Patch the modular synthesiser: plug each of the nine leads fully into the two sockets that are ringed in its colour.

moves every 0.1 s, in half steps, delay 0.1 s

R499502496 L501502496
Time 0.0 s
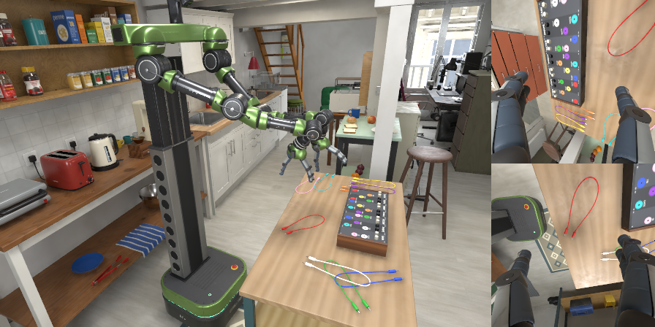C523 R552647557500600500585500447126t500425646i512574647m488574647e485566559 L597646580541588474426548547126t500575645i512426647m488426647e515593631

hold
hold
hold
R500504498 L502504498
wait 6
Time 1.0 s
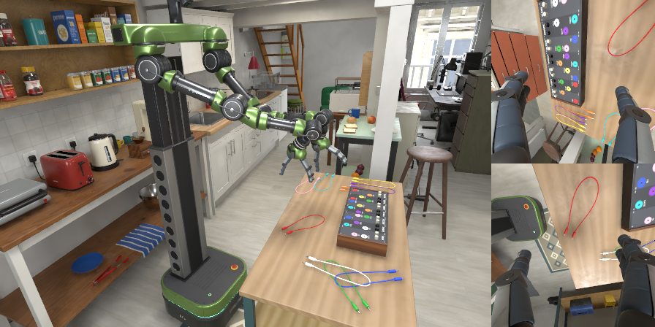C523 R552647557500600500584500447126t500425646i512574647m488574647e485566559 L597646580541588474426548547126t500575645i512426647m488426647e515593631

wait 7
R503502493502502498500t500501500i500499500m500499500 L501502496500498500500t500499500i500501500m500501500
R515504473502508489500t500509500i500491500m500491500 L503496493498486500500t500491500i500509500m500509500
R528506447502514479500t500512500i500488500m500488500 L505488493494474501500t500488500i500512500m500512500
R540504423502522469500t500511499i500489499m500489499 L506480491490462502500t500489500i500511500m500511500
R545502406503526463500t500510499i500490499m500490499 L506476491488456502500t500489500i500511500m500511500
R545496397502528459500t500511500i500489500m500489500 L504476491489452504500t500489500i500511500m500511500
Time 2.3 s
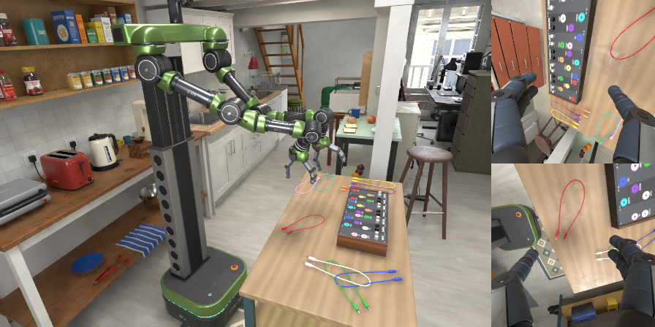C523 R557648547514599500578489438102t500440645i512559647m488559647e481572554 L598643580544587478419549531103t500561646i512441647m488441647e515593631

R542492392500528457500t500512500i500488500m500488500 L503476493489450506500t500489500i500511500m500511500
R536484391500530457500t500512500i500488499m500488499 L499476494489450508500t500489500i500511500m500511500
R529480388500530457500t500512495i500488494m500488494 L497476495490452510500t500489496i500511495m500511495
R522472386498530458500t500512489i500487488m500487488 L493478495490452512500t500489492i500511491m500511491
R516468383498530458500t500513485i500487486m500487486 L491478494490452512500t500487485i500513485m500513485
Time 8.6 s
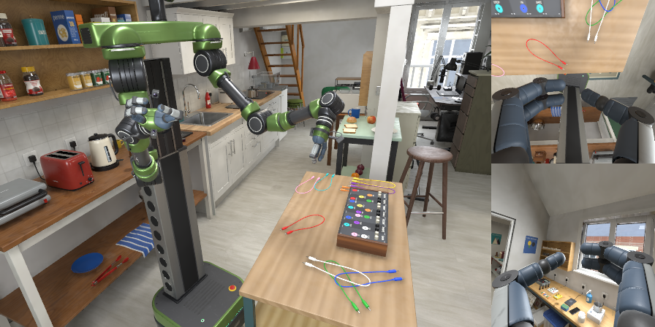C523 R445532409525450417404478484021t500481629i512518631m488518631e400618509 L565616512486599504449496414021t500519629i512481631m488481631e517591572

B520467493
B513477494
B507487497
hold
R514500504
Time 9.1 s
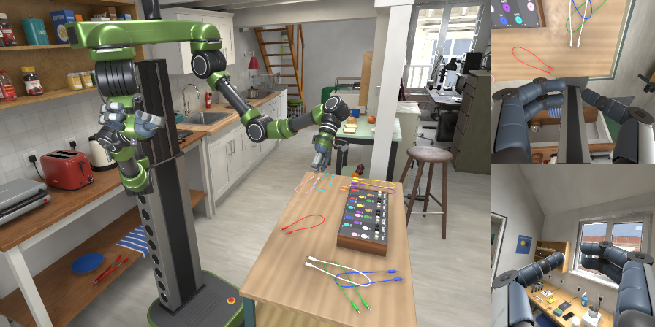C523 R439530395523449417403478487021t500481629i512518631m488518631e397618497 L561615495486599504447496415021t500519629i512481631m488481631e516591558

hold
hold
hold
hold
hold
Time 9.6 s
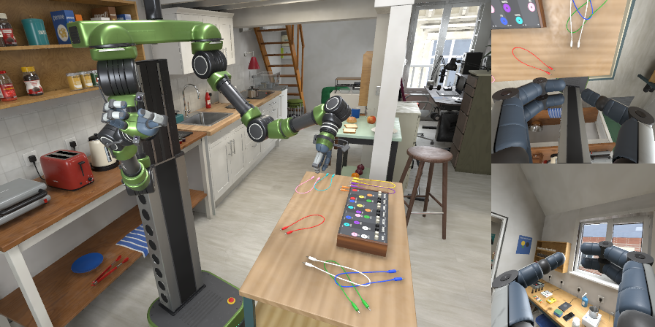C523 R440530396523449417403478486021t500481629i512518631m488518631e398618497 L562616496486599503447495415021t500519629i512481631m488481631e516591558

hold
hold
hold
R507502504 L505506503
R504510501e498506494 L504512499e492510494
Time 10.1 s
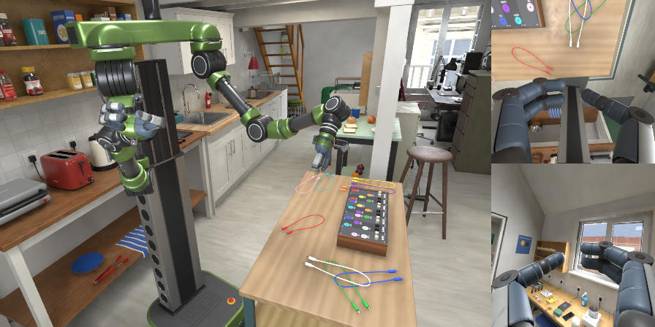C523 R440530396523449417403478487021t500481629i512518631m488518631e398618497 L562616496486599503447495415021t500519629i512481631m488481631e516591558

R503520497e498516494 L503520497e492520494
R503530497e498528494 L503530497e493530496
R506540498e498538492 L504540499e493542496
R506548500e498548494 L504550501e493552496
R507558502e498554499 L504560501e493558496
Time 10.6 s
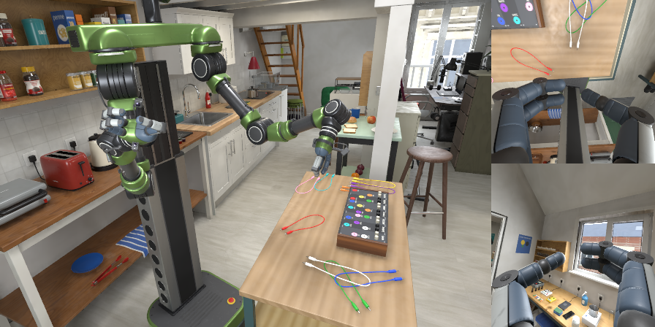C523 R440535396523449417403478486021t500481629i512518631m488518631e398624497 L561620496486599504447496415021t500519629i512481631m488481631e516597558

R505566503e495556504 L504570501e491562497
R504568501e495556504 L504570499e491562497
R504566499e496556501 L504568499e491562497
R504560499e497556497 L504562499e493560496
R506558500e499556496 L504560501e493560496
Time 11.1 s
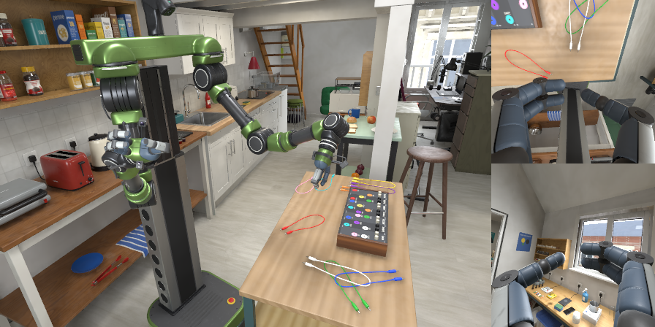C523 R440547396523449417403478487021t500481629i512518631m488518631e397635499 L562633496486599503447495415021t500519629i512481631m488481631e515608558

R507558502e499556496 L504560501e493560496
R507560502e499556496 L504562501e493560496
R504558501e498556494 L504560501e493560496
R504558501e498556494 L504560499e493560496
R504556501e500556492 L504558499e494558495
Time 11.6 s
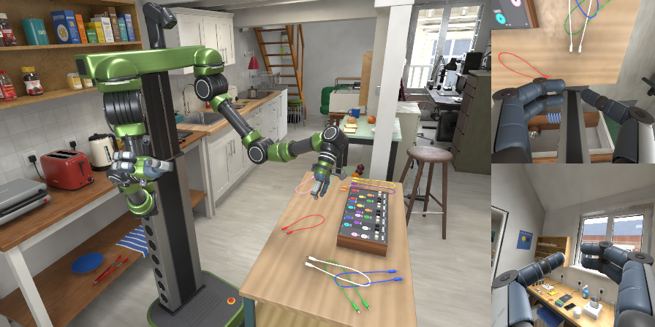C523 R440559396523449417403478487021t500481629i512518631m488518631e397647499 L562645496486599503447495415021t500519629i512481631m488481631e515620558

R506558500e498556494 L504560499e493560496
R506556500e498556494 L504558501e494558495
R506556500e498554494 L504558501e493558496
R504558501e499554496 L504560501e493558496
R504558501e499554496 L504558499e493558496
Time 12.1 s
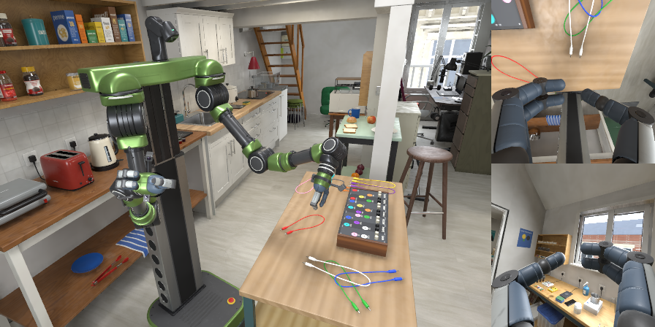C523 R440570396523449417403478487021t500481629i512518631m488518631e397658499 L562656496486599503447495415021t500519629i512481631m488481631e515631558

R504560501e497556497 L502560499e493558496
R504556501e498556494 L502558499e494558495
R504556501e498556494 L504560501e494558495
R504556501e498556494 L504560501e494558495
R504558501e498556494 L504560501e494558495
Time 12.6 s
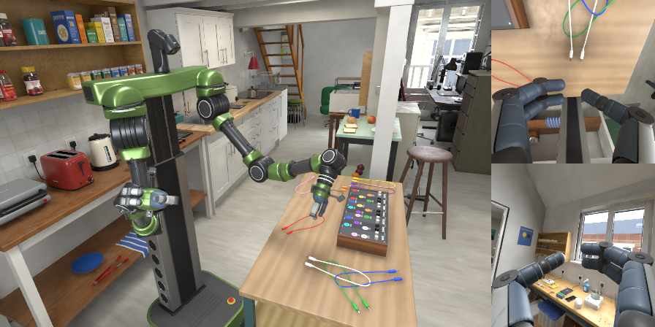C523 R440581396523449417403478487021t500481629i512518631m488518631e397669499 L562667496486599504447495415021t500519629i512481631m488481631e515643558

R504560501e499556496 L504560499e494560495
R504560501e499556496 L504562499e494560495
R504558501e499556496 L504560499e494560495
R504556501e500556494 L502558501e494558495
R506556500e498556494 L502558501e495558497
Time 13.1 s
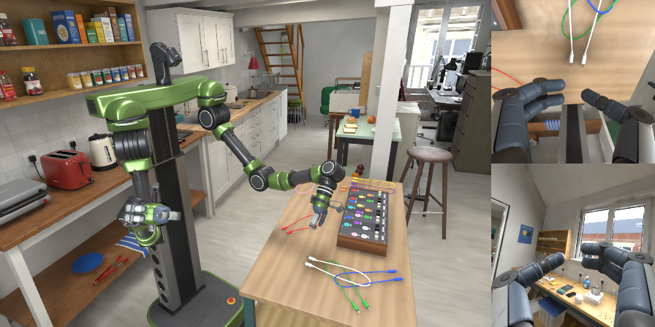C523 R440593396523449417403478487021t500481629i512518631m488518631e397681499 L562679496486599503447495415021t500519629i512481631m488481631e515654558

R506558500e499554496 L502560501e495558497
R504556501e498554494 L504558499e494556495
R504550501e500554487 L504550499e496554495
R504538501e501548483 L504540499e498548494
R504528499e502534485 L504530499e496536495
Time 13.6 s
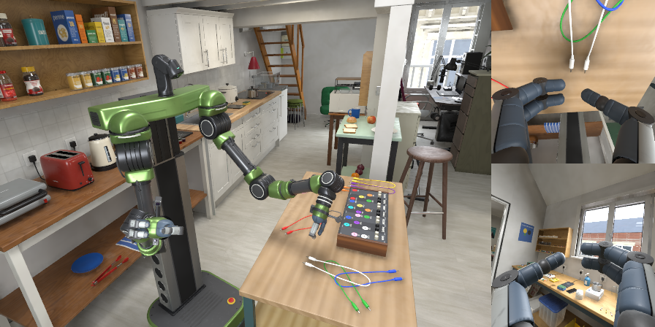C523 R440603396523449417403478486021t500481629i512518631m488518631e397692498 L562689496486599503447495415021t500519629i512481631m488481631e515665558

Re499518490
hold
hold
L502506501
hold
hold
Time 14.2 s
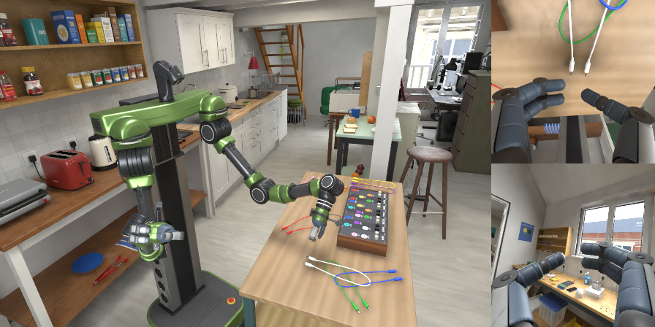C523 R440606396523449417403478487021t500481629i512518631m488518631e397694497 L562691496486599503447495415021t500519629i512481631m488481631e515667558

hold
L502532501
L501560504
L502588506
L502596506
L503592503
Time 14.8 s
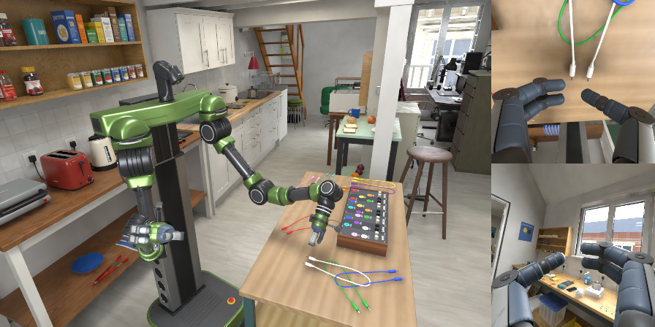C523 R440606396523449417403478487021t500481629i512518631m488518631e397694497 L561702496486599504447495415021t500519629i512481631m488481631e513670559

L502578501
L502552501
L502530499
hold
hold
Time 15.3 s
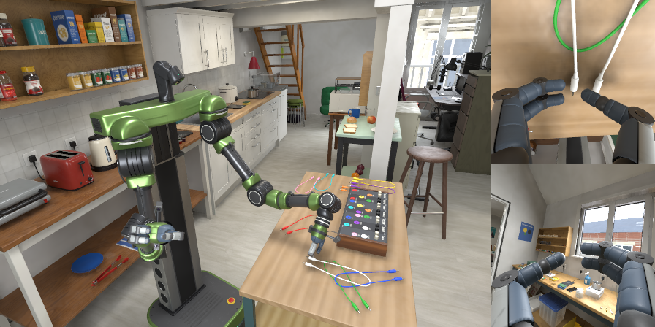C523 R440606396523449417403478487021t500481629i512518631m488518631e397694497 L561712497486599504447495415021t500519629i512481631m488481631e512672560

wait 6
L504504501
L505504503
hold
hold
L504506501
hold
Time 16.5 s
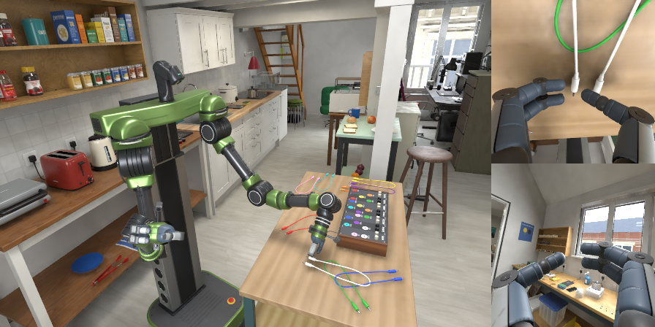C523 R440606396523449417403478487021t500481629i512518631m488518631e397694497 L562712497486599503447495415021t500519629i512481631m488481631e512672561

hold
L504504499
L501506498
L499508496
L498512494500502500500
L498514494
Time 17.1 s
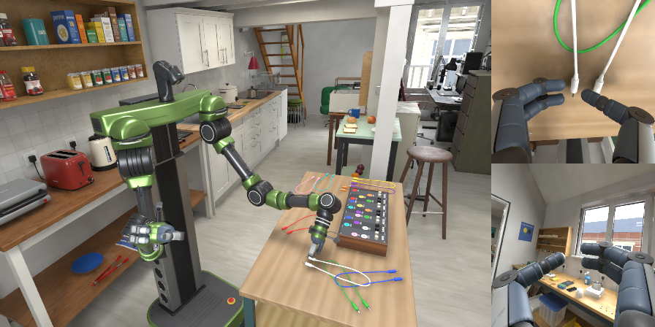C523 R440606396523449417403478487021t500481629i512518631m488518631e397694497 L561713496486599504447495415021t500519629i512481631m488481631e512672560

L499516496
L499518498
L502518499
L502518499500502500500
L504518499
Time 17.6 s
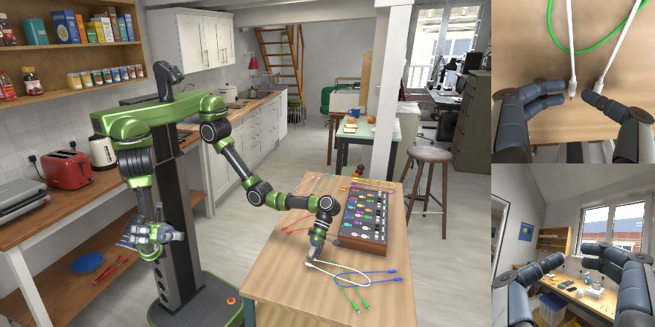C523 R440606396523449417403478487021t500481629i512518631m488518631e397694497 L561715496486599504447496416021t500519629i512481631m488481631e511672560

L504518499
L504518499
L502518501
L502518501
L502520501
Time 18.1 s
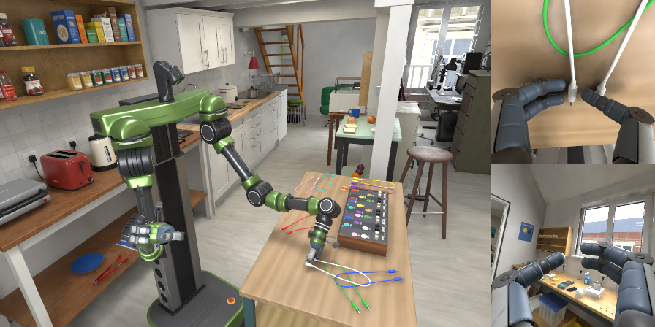C523 R440606396523449417403478487021t500481629i512518631m488518631e397694497 L561718496486599504446496416021t500519629i512481631m488481631e511672560

L502520499
L502504499
hold
hold
hold
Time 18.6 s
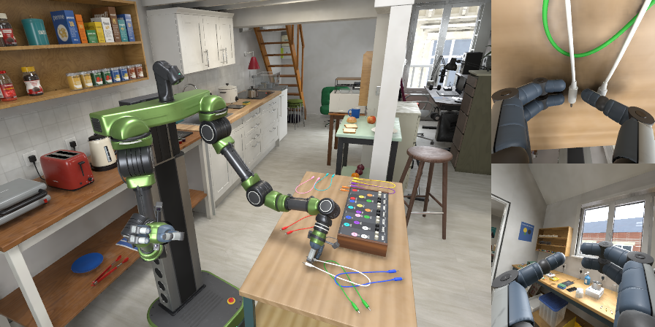C523 R440606396523449417403478486021t500481629i512518631m488518631e397694497 L561718496486599504446496416021t500520629i512482630m488481631e511672560

hold
Li500500502
hold
R504502501 L504508499
L504510499i500499501
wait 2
Li500500502m500501500
Lt500496501i500504501m500505500
hold
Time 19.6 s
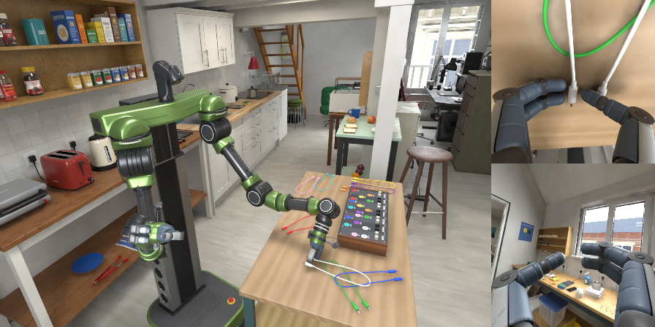C523 R440606396523449417403478487021t500481629i512518631m488518631e397694497 L561718496486599504446496416020t500519629i512482630m488482631e511672560

Lt500495500i500505500m500505499
Lt500495500i500504501m500505500
Lt500495500i500504501m500505500
Lt500495500i500504501m500505500
Lt500501500i500505501m500499500
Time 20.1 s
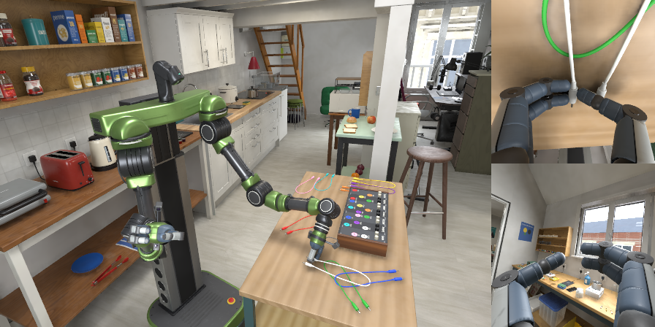C523 R440606396523449417403478487021t500481629i512518631m488518631e397694497 L561718496486599504446496416007t500513630i512489630m488489631e511672560

Lt500494496i500504498m500504497
Lt500485489i500510494m500511493
Lt500478482i500515490m500517489
L502502499t500479482i500516489m500518488
L502496499t500481485i500517489
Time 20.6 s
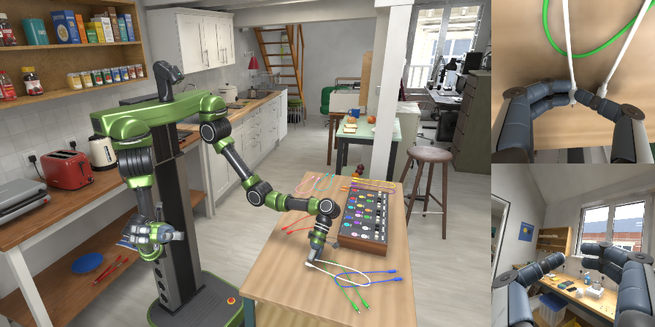C523 R440606396523449417403478487021t500481629i512518631m488518631e397694497 L561718496486599504446496416002t500508626i512490630m488489630e511672560

L502484499
L502474499
L502466499
L504462499
L504464499
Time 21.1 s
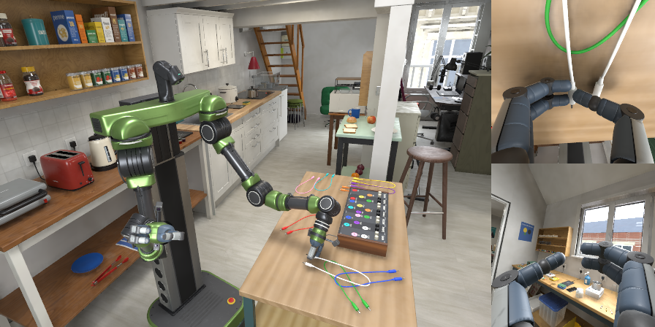C523 R440606396523449417403478487021t500481629i512518631m488518631e397694497 L561714496486599504446496416002t500508625i512490630m488489630e511672560

L504468501
L504478501
hold
hold
hold
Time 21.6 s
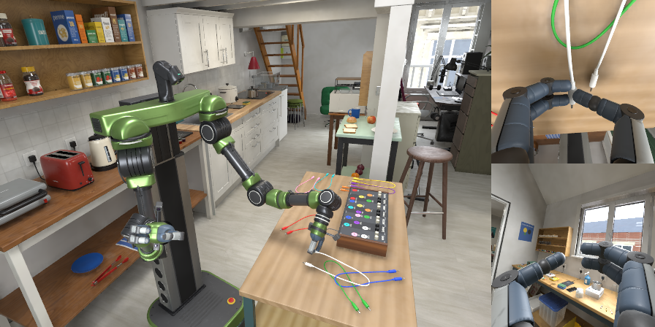C523 R440606396523449417403478487021t500481629i512518631m488518631e397694497 L561708496486599504446496416002t500508625i512490630m488489630e512671560

hold
L526492509495502489500
L550478521486506479500
L574464532478508469500
L587458539475510464500
L593454539472510460500
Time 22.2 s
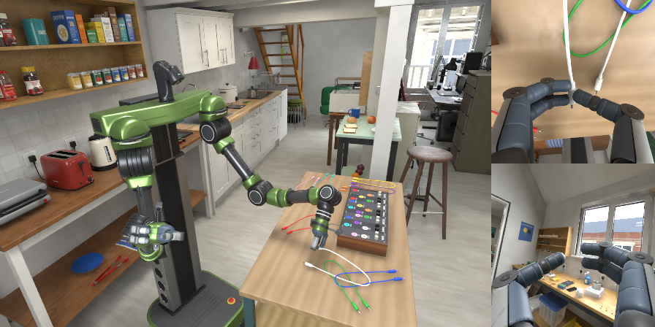C523 R440606396523449417403478486021t500481629i512518631m488518631e397694497 L568704499498600496443496418002t500508625i512490630m488489630e513672563

L597454540471512459500
L597454540471512459500
L598454542473512458500
L598454542473510458500
L598454542471510459500
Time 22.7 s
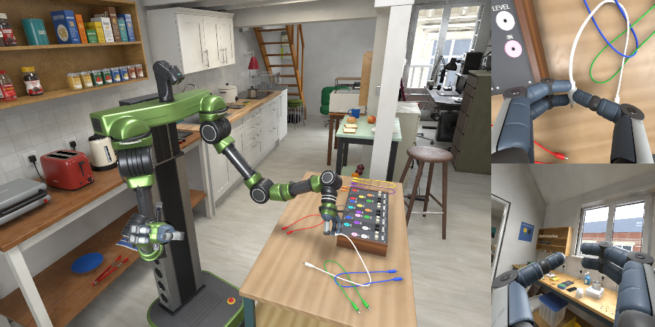C523 R440606396523449417403478486021t500481629i512518631m488518631e397694497 L588693507525594476435497424002t500508625i512490630m488489630e516673571

L598454542471510459500
L598454542471512459500
L600454541471512459500
L597458540471512459500
L586464537471510459500
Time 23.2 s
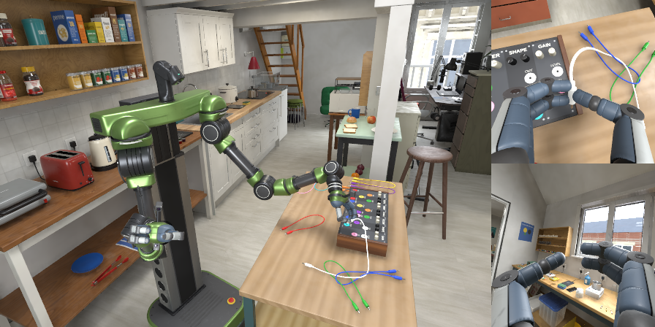C523 R440606396523449417403478486021t500481629i512518631m488518631e397694497 L608683515547576455429502429002t500508625i512490630m488489630e520672579

L572470531469506459500
L562476527467504460500
L557482525465502460500
L556492527464502463500
L554506528464500463500
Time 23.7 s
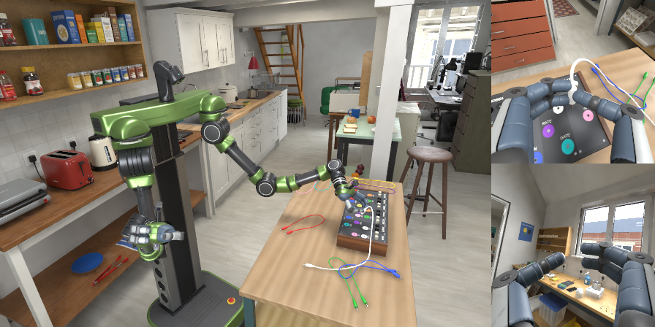C523 R440606396523449417403478487021t500481629i512518631m488518631e397694497 L622676520562549439427507432002t500508625i512490630m488489630e521673585

L539532526464500463500
L521556521464500463500
L505574515468500468500
L499580511473498472500
L500576506482498480500
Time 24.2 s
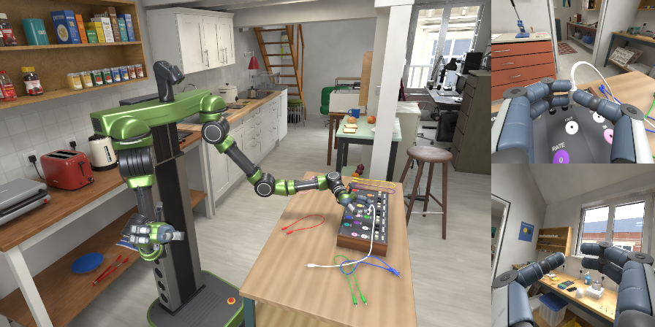C523 R440606396523449417403478486021t500481629i512518631m488518631e397694497 L627682524570516430429507430002t500508625i512490630m488489630e517676589

L503570503
L504548501
hold
L504514499
hold
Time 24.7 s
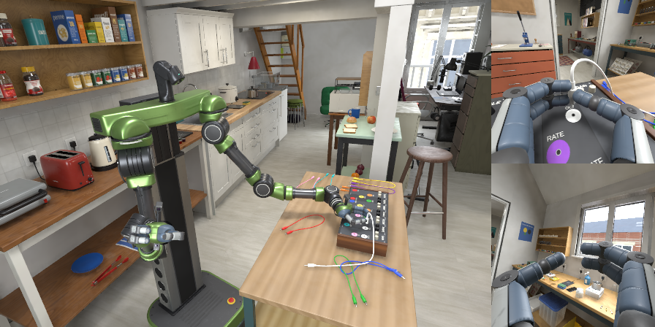C523 R440606396523449417403478486021t500481629i512518631m488518631e397694497 L627692525571507430430508429002t500508625i512490630m488489630e517676589

hold
hold
hold
hold
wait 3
L504506501
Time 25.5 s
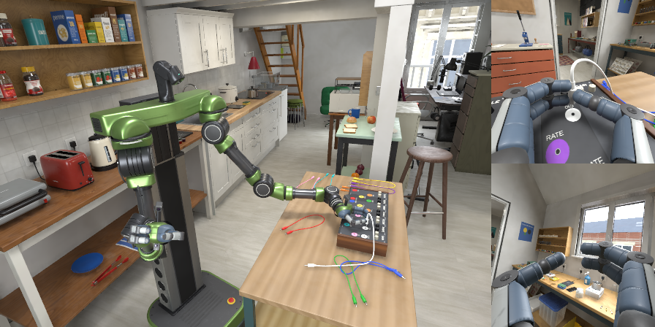C523 R440606396523449417403478487021t500481629i512518631m488518631e397694497 L627692525571507430430508429002t500508625i512490630m488489630e517676589

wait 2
L502508501
L501512502
hold
L501508502498502501500
L502506501
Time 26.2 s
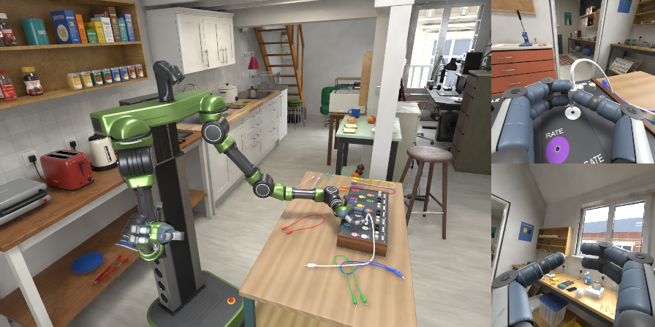C523 R440606396523449417403478487021t500481629i512518631m488518631e397694497 L626693525571507430430508429002t500508625i512490630m488489630e517677589

hold
hold
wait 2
L502506501501498504500
L501510502500498506500
L500512500500498508500
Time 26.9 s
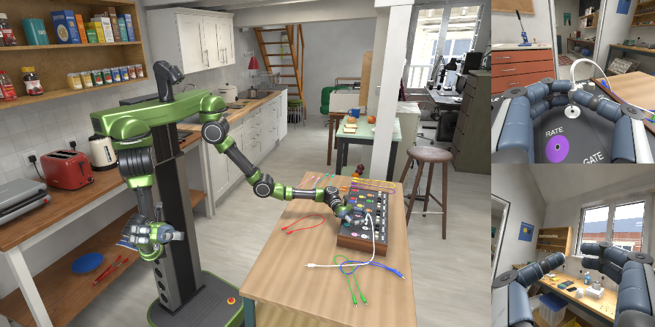C523 R440606396523449417403478487021t500481629i512518631m488518631e397694497 L626693525571507430430507429002t500508625i512490630m488489630e516677589

L502514499
L505514496
L507514496
L507514496
L506518498
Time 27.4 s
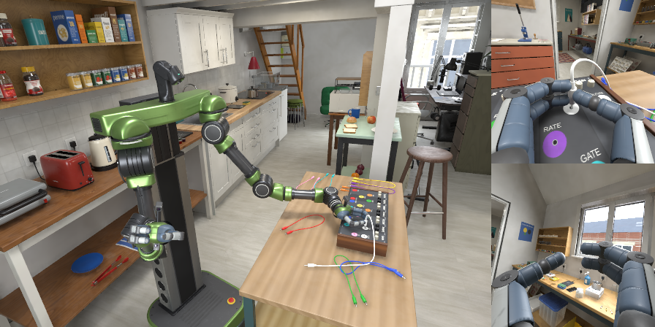C523 R440606396523449417403478487021t500481629i512518631m488518631e397694497 L626695525571509430430505429002t500508625i512490630m488489630e516677589

L506518500
L504516501
hold
hold
hold
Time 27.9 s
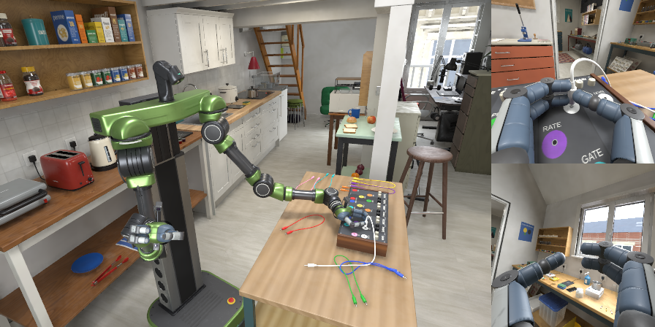C523 R440606396523449417403478487021t500481629i512518631m488518631e397694497 L626696525571509430430505429002t500508625i512490630m488489630e517676589

L504516501
L502520501
L502524501
L502528501
L502528501
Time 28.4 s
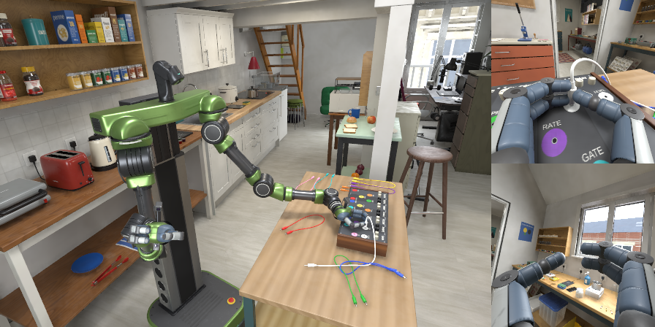C523 R440606396523449417403478487021t500481629i512518631m488518631e397694497 L626697525571509430430505429002t500508625i512490630m488489630e517676589

L501532502
L501536502
L502538501
L502538501
L502540501
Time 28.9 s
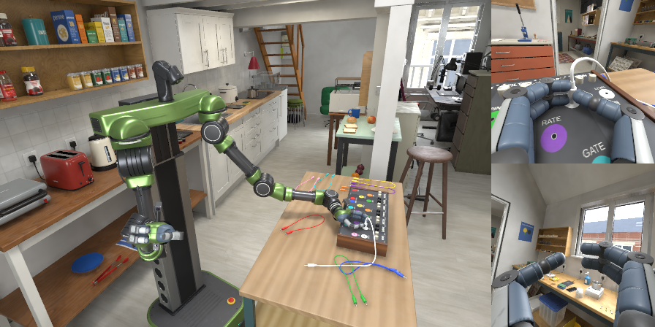C523 R439606396523449417403478487021t500481629i512518631m488518631e398694497 L626698525571508430430505429002t500508625i512489631m488489631e518676589

L502544501
L502548501
L508510500500500500500
hold
hold
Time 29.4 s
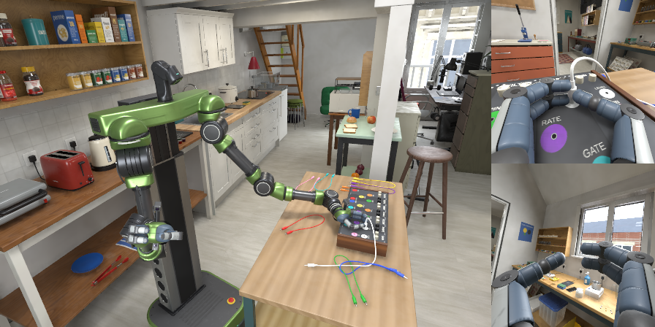C523 R439606396523449417403478487021t500481629i512518631m488518631e398694497 L626698525571509430430506429002t500508625i512489631m488489631e518675589

L506510500498500501500
hold
hold
L504506501500500500500
hold
